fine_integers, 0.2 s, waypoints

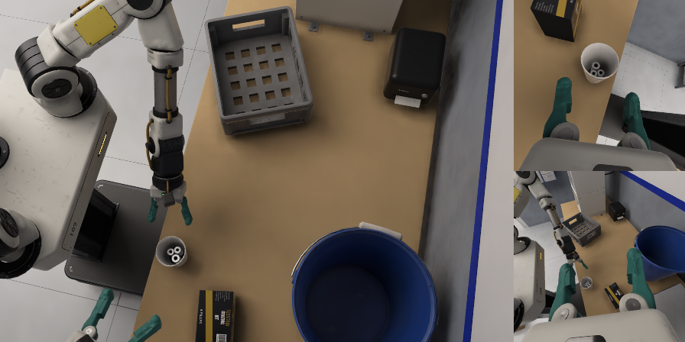R 412 -241 522, 28 87 -41, 96 -23 16, 72. L 327 -26 129, 10 -71 -70, -99 -13 -1, 72. Camera 631 -226 1273, -11 29 -95, 97 22 -4
41214,-24129,52235,-16976,-14800,-12424,7200,32748,-2628,12919,18833,-16564,7996,7200

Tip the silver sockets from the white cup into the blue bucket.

41206,-24145,52231,-16968,-14809,-12431,7200,32946,-2763,11836,19117,-16160,8105,7200
